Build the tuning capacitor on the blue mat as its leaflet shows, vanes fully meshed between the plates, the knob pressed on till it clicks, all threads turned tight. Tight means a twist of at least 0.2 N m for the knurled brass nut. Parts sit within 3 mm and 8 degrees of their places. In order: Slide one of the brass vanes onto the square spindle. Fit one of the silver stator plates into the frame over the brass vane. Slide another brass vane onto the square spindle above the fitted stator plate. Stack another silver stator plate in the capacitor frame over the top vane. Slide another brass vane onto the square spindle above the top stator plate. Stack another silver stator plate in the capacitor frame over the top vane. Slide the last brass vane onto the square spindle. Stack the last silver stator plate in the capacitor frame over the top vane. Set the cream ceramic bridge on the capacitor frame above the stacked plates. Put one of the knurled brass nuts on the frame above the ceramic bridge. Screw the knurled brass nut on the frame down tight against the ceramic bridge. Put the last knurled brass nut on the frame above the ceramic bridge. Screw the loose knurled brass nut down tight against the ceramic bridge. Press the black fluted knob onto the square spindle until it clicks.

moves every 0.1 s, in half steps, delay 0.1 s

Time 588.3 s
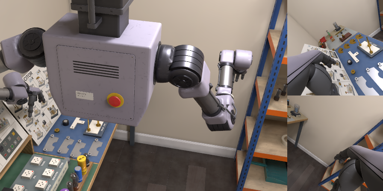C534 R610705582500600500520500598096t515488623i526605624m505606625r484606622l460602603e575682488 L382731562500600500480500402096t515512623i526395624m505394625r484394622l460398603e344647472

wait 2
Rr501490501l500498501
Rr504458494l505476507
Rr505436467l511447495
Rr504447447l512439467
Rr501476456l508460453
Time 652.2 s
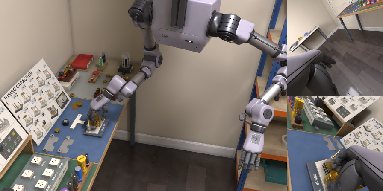C534 R449773597495600497410495457033t515524624i523572625m505571625r488541560l473539554e521721675 L620758513500600500544500590096t515512623i526395624m505394625r484394622l460398603e679674591

Ri500498500r500500504l500500504
hold
hold
hold
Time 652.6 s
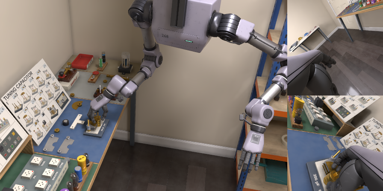C534 R449773597495600497410495457033t515523624i523572625m505571625r489540565l473538559e521721675 L620758513500600500544500590096t515512623i526395624m505394625r484394622l460398603e679674591

hold
R500482500500498500500
R500460500500496500500
R498430500500494500500
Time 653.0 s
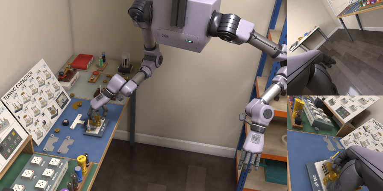C534 R449771597495600497410494456033t515523624i523571625m505571625r489540566l473538559e522721675 L620758513500600500544500590096t515512623i526395624m505394625r484394622l460398603e679674591

R493408496500490500500t500501500i500498500m500499500
R464420478500482500500i500499500m500500501
R431448460500474500500t500505499i500497499m500498499r500500499l500500499
R407484447500468500500t500501500i500499500m500499500r500500501l500500501
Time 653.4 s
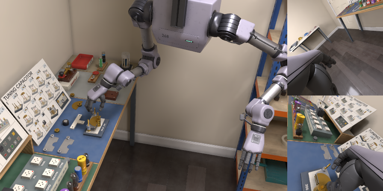C534 R445755594496600496415494448031t515524624i522570625m505571625r489540566l473538559e518722674 L621758513500600500544500590096t515512623i526395624m505394625r484394622l460398603e679674591

R402512443500466500500t500501500l500500501
R409544447500468500500t500505499i500498500m500497500r500500499l500500499
R418564453500468502500t500500501i500499500m500499500r500500499l500500499
R424578456500468502500t500501500i500499500m500499500
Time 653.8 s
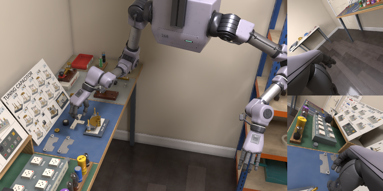C534 R426759583497600496430495429026t515528624i522568625m505568625r489540566l473538559e488723673 L620758513500600500544500590096t515512623i526395624m505394625r484394622l460398603e679674591

R431578462498470502500t500498500r500500501l500500501
R449560470498478500500t500499500
R465542482500486500500
R484522490500492502500
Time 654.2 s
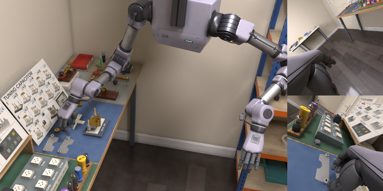C534 R414773575497600495444495417027t515526624i522567625m505568625r489540566l473538560e475722666 L620758513500600500544500590096t515512623i526395624m505394625r484394622l460398603e679674591

hold
hold
R502502500
hold
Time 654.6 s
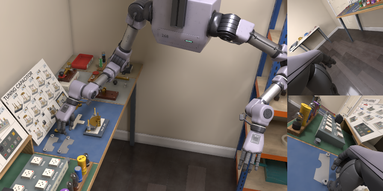C534 R412775574496600495446494416027t515526624i522567625m505568625r489540566l473538560e473721664 L620758513500600500544500590096t515512623i526395624m505394625r484394622l460398603e679674591

hold
hold
R500502500
hold
hold
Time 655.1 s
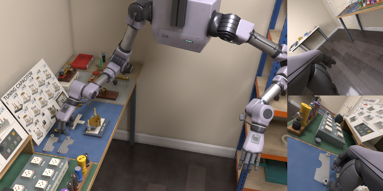C534 R412775574496600495446494416027t515526624i522567625m505568625r489540566l473538560e473722664 L620758513500600500544500590096t515512623i526395624m505394625r484394622l460398603e679674591

hold
R502510500
R502520500
R502534500
R500542498
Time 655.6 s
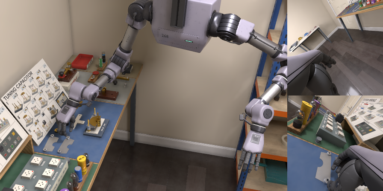C534 R413778574496600495446494416027t515526624i522567625m505568625r489540566l473538560e474722663 L620758513500600500544500590096t515512623i526395624m505394625r484394622l460398603e679674591

R500538498
R500528500
R500516502
hold
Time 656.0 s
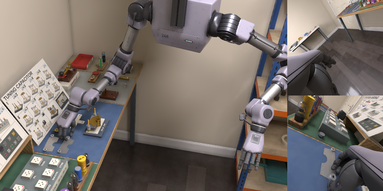C534 R413785574496600495446494416027t515526624i522567625m505568625r489540566l473538560e476723660 L620758513500600500544500590096t515512623i526395624m505394625r484394622l460398603e679674591

hold
Rt500501500i500499500m500499500
Rt500505500i500495500m500496500
hold
Rt500504500i500495500m500496500
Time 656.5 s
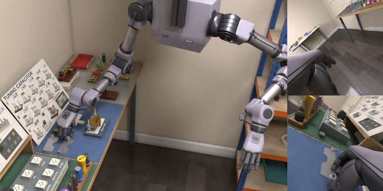C534 R413785574496600495446494416022t515528624i522565625m505566625r489540566l473538560e476723660 L620758513500600500544500590096t515512623i526395624m505394625r484394622l460398603e679674591

Rt500504500i500495500m500496500
Rt500504500i500495500m500496500
Rt500504500i500495500m500496500
Rt500499500i500499500m500495500
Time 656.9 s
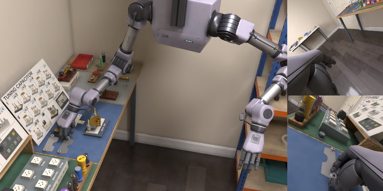C534 R413785574496600495446494416013t515532624i522560626m505561625r489540566l473538560e476723660 L620758513500600500544500590096t515512623i526395624m505394625r484394622l460398603e679674591

Rt500499500m500495500
Rt501505499i500497499m500499499
Rt501512497i500495498m500499498r500500498l500500498
Rt501511497m500500499r500500497
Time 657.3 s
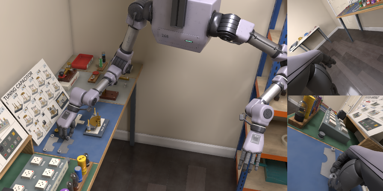C534 R413785574496600495446494416011t515533625i521558625m505560625r489540566l473538559e476723660 L620758513500600500544500590096t515512623i526395624m505394625r484394622l460398603e679674591

Rt500507498i500496499l500500497
Rt500507498m500496499r500500497
Rt501507498i500495499m500495498r500500497l500500498
Rt501508498l500500498
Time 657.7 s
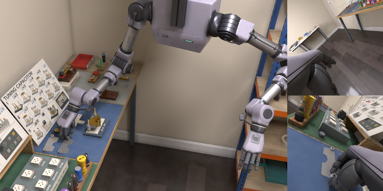C534 R413785574496600495446494416010t515534624i521558625m505560625r489540562l473538557e476723660 L620758513500600500544500590096t515512623i526395624m505394625r484394622l460398603e679674591

Rr500500497l500500498
Rl500500498
Rt501509497r500501497l500501498
Ri500495498l500501498
Rr500501498l500501498
Rt501509497m500495498r500501498l500501498
Rt501510497
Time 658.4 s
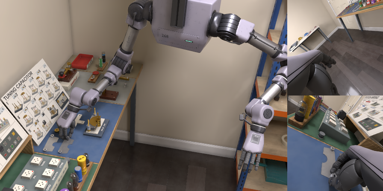C534 R413785574496600495446494416009t515534624i521557625m505560625r488541557l473539552e476723660 L620758513500600500544500590096t515512623i526395624m505394625r484394622l460398603e679674591

Rr500501499l500501499
Rl500501499
R498490500t501511497r500501500
R500476500
R506454508498502498500i500494498m500494497
R519432523497502497500
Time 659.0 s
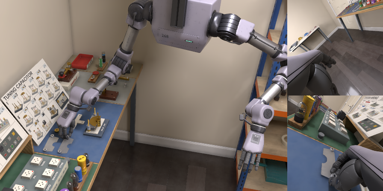C534 R412783574496600495446494416009t515535624i521557625m505560625r488543556l472540551e475723661 L620758513500600500544500590096t515512623i526395624m505394625r484394622l460398603e679674591

R534422542496502499500
R550428562496500499500
R560438571497500497500
R562442573497502497500
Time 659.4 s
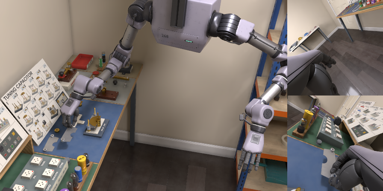C534 R419768582497600492445492417009t515535624i521557625m505560625r488543556l472540551e475719676 L620758513500600500544500590096t515512623i526395624m505394625r484394622l460398603e679674591

R562442573495502497500
R563444576
R563464576497500497500
R565490576497502497500
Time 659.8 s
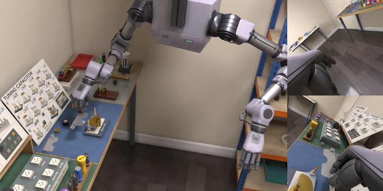C534 R432756598498599490444491418009t515535624i521557625m505560625r488543556l472540551e474707700 L620758513500600500544500590096t515512623i526395624m505394625r484394622l460398603e679674591

R557514564497502497500
R539522544497500497500
R519520523
hold
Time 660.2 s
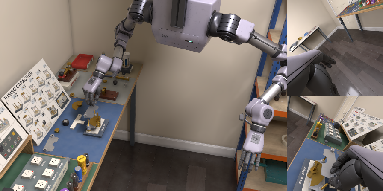C534 R443757611500599487443490418009t515535624i521557625m505560625r488543556l472540551e479696714 L620758513500600500544500590096t515512623i526395624m505394625r484394622l460398603e679674591

R502502502500500500500
hold
hold
R500504500
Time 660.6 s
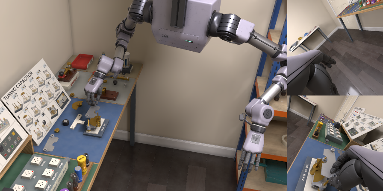C534 R444758612500599487443489418009t515535624i521557625m505560625r488543556l472540551e480695715 L620758513500600500544500590096t515512623i526395624m505394625r484394622l460398603e679674591

R500508498500498500500
R500512498500496498500
R500512498
R500512500t500511497
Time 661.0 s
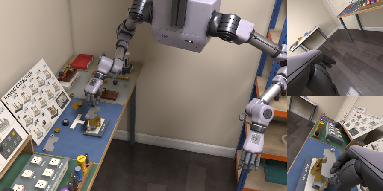C534 R444759612501599487444490418009t515535624i521557625m505560625r488543556l472540551e481696714 L620758513500600500544500590096t515512623i526395624m505394625r484394622l460398603e679674591

R502512500500498500500
R500512498
R498512500
R500510500
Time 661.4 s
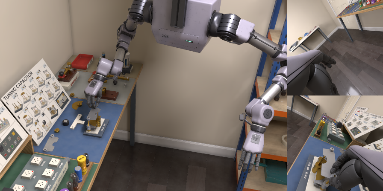C534 R444762612501599487446490417009t514535624i521556625m505560625r488543556l472540551e482698713 L620758513500600500544500590096t515512623i526395624m505394625r484394622l460398603e679674591

R500506500
hold
hold
R500492500
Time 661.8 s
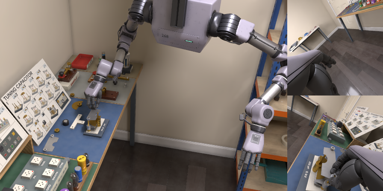C534 R444763612501599487445490417009t514534624i521556625m505560624r488543556l472540551e483699713 L620758513500600500544500590096t515512623i526395624m505394625r484394622l460398603e679674591

R500486500
R500482500
R500484500
R500488500
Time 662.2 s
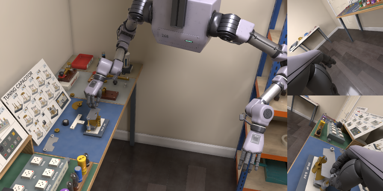C534 R444761612501599487445490417008t514534624i521556625m505560625r488543556l472540551e482697714 L620758513500600500544500590096t515512623i526395624m505394625r484394622l460398603e679674591

hold
R500500500
hold
hold
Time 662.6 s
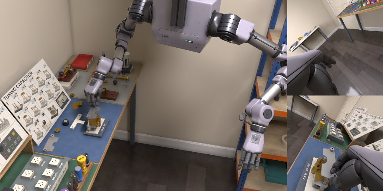C534 R444760612501599487445490417008t514534624i521556625m505560625r488543556l472540551e480696714 L620758513500600500544500590096t515512623i526395624m505394625r484394622l460398603e679674591

R500504500502504498500t502512496i500496499m500494498
R500510500505506497500
R502512498505506497500
R500510498
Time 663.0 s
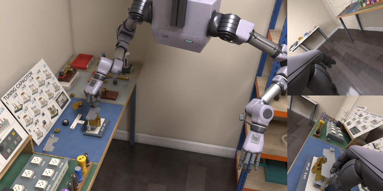C534 R444761612502599489443492418008t515535624i521557625m505560625r488543556l472540551e482698713 L620758513500600500544500590096t515512623i526395624m505394625r484394622l460398603e679674591

R500512500
R500512500
hold
hold
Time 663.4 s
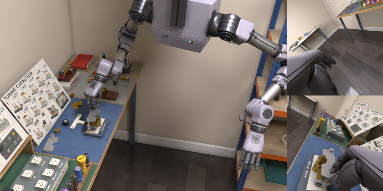C534 R444763612502599490442493419008t515535624i521557625m505561625r488543556l472540551e485700712 L620758513500600500544500590096t515512623i526395624m505394625r484394622l460398603e679674591

hold
R500502500498500502500
R500508500494500501500
R500512502491498502500
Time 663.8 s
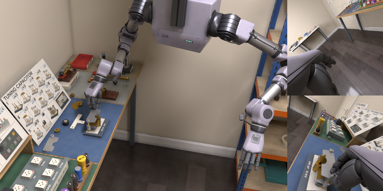C534 R444764612502599489443492419008t515535624i521557625m505561625r488543556l472540551e485700712 L620758513500600500544500590096t515512623i526395624m505394625r484394622l460398603e679674591

R500512502
R500512500
R500512498498500500500
R500512500
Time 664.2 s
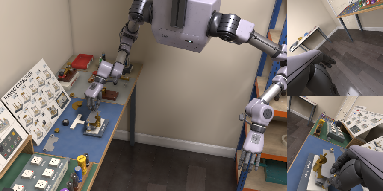C534 R444766612501599486443489418008t515535624i521557625m505561625r488543556l472540551e486700712 L620758513500600500544500590096t515512623i526395624m505394625r484394622l460398603e679674591

R500512500
R500512500
R500512500
R500512500
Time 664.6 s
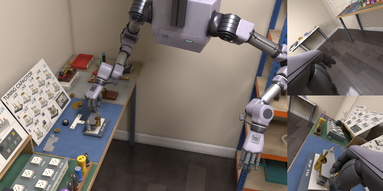C534 R444769612501599485443488418008t515535624i521556625m505560625r488543556l472540551e488702711 L620758513500600500544500590096t515512623i526395624m505394625r484394622l460398603e679674591

R500512500t501509497
R500508500t500504499i500498499m500497499
Rt500499500i500501500m500501500
hold
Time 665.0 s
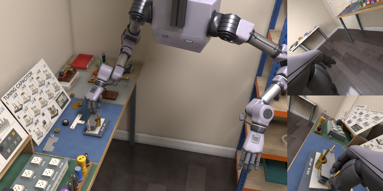C534 R444771612501599485443488418009t515535624i521556625m505560625r488543556l472540551e489703710 L620758513500600500544500590096t515512623i526395624m505394625r484394622l460398603e679674591

Ri500501500m500501500
R500500500t500499500i500501500m500501500
Rt500498500i500503500m500502500
Rt500494500i501508500m500506500r500499502l500499502
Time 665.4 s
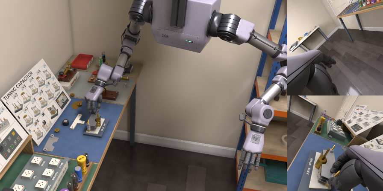C534 R444771612501599485443488418012t515533624i521558625m505562626r488543556l472540551e489703710 L620758513500600500544500590096t515512623i526395624m505394625r484394622l460398603e679674591

Rr500499505l500499504
Rm500503500r500499505l500499504
Rm500499500r500499505l500499505
Ri500501500r500499505l500499504
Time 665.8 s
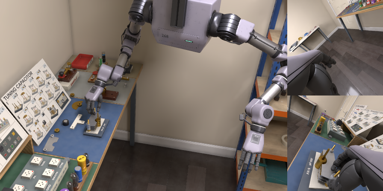C534 R444771612501599485443488418024t515528624i522566625m505568626r488542560l473539554e489703710 L620758513500600500544500590096t515512623i526395624m505394625r484394622l460398603e679674591

Rr500499504l500499504
Rr500499503
hold
hold
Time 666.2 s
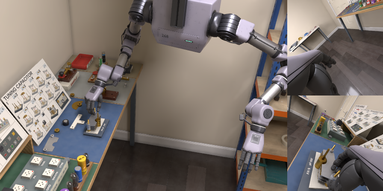C534 R444771612501599485443488418024t515528624i522566625m505566625r489540565l473538559e489703710 L620758513500600500544500590096t515512623i526395624m505394625r484394622l460398603e679674591

R500486500500502500500
R500466502502504500500t500498500i500502500m500502500
R494444509502510500500t500494500i500505500m500506500
R486436517504516501500t500493500i501507500m500507500
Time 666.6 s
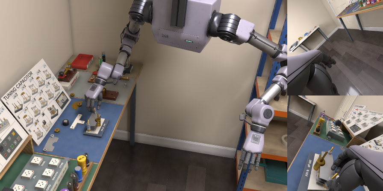C534 R444766612501599486442489420026t515527624i522567625m505567625r489540566l473538559e488702711 L620758513500600500544500590096t515512623i526395624m505394625r484394622l460398603e679674591

R469468540504524499500
R454510559506532499500
R444538576506538501500
R444544578506538501500
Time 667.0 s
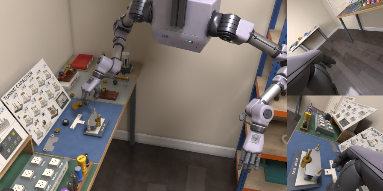C534 R436762621499599489427492432038t515521624i523574625m505573626r489540566l473538559e476690717 L620758513500600500544500590096t515512623i526395624m505394625r484394622l460398603e679674591

R442544577508536502500
R437540580508538500500
R439534579506538499500
R444528576506536499500
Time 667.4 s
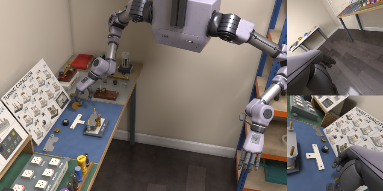C534 R424771638496600495412494453038t515521624i523574625m505573626r489540566l473538559e469683719 L620758513500600500544500590096t515512623i526395624m505394625r484394622l460398603e679674591

R459520556506526499500
R471512539504518501500
R486506517502508500500
hold
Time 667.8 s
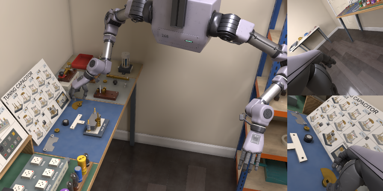C534 R415775648496600498405495468038t515521624i523574625m505573626r489540566l473538559e463679719 L620758513500600500544500590096t515512623i526395624m505394625r484394622l460398603e679674591

R500500500
hold
hold
R500510500
R500522500
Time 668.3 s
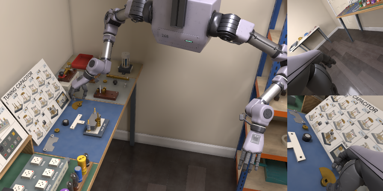C534 R415775649496600499405496468038t515520624i523574625m505573626r489540566l473538559e463680719 L620758513500600500544500590096t515512623i526395624m505394625r484394622l460398603e679674591

R502536498
R502542500
R500540500
R500528500
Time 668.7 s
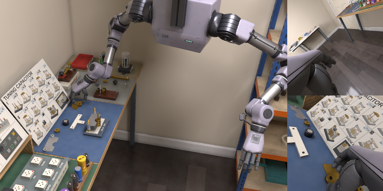C534 R415782649496600499405496469038t515520624i523574625m505573626r489540566l473538559e470687717 L620758513500600500544500590096t515512623i526395624m505394625r484394622l460398603e679674591

R500516500
hold
hold
Rt500502500i500499500m500498500
Rt500505500i500495500m500494500
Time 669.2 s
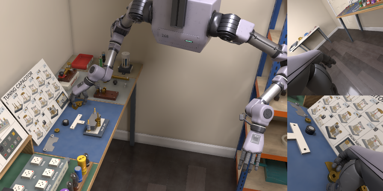C534 R415785649496600499405496468038t515521624i523574625m505573626r489540566l473538559e473692716 L620758513500600500544500590096t515512623i526395624m505394625r484394622l460398603e679674591

Rt500509500i499492500m500491500
Rt500511500i499490500m500489500
Rt500506500i500495500m500494500
Rt500498500i500495500m500499500
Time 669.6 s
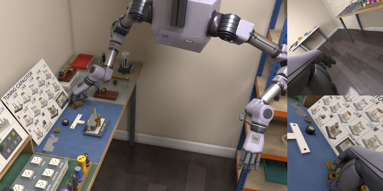C534 R415785649496600499405496468021t514529624i522565625m505564626r489540566l473538559e473691716 L620758513500600500544500590096t515512623i526395624m505394625r484394622l460398603e679674591

Rt501502499i500499499m500497498
Rt501509498i500497499m500495498r500500499l500500499
Rt502515496i500496498m500493497r500500497l500500497
Rt501515496i500494499
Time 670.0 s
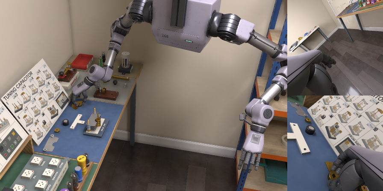C534 R415785649496600499405496468020t515529624i522564625m505563625r489540565l473538558e473691716 L620758513500600500544500590096t515512623i526395624m505394625r484394622l460398603e679674591

Rm500492497r500500497
Rr500500497l500500498
Rl500500498
Rr500500497l500500498
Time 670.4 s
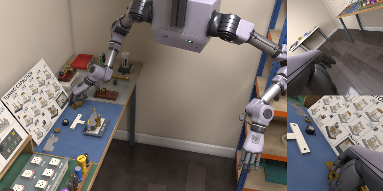C534 R415785649496600499405496468019t515530624i522564625m505563625r489540561l473538555e473691716 L620758513500600500544500590096t515512623i526395624m505394625r484394622l460398603e679674591

Rr500501497l500501498
R500498500
R500486498r500501498l500501498
R506470491
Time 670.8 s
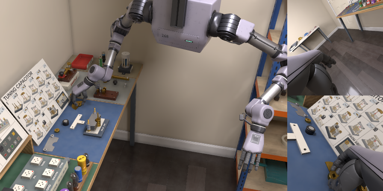C534 R415785649496600499405496469019t515530624i522564625m505563625r488541558l473539553e473691716 L620758513500600500544500590096t515512623i526395624m505394625r484394622l460398603e679674591

R517450471500498500500r500501498l500501498
R532438448500494500500
R544438432500494500500
R548442423500496500500
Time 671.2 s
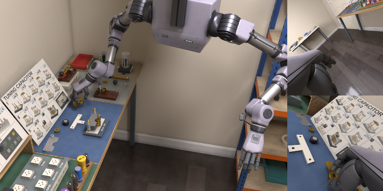C534 R420774641496600499406496466019t515530624i522564625m505563625r488542556l472540551e471687717 L620758513500600500544500590096t515512623i526395624m505394625r484394622l460398603e679674591

R551442417500496500500
R551444419500494500500
R551442419500494500500
R551444419500496500500
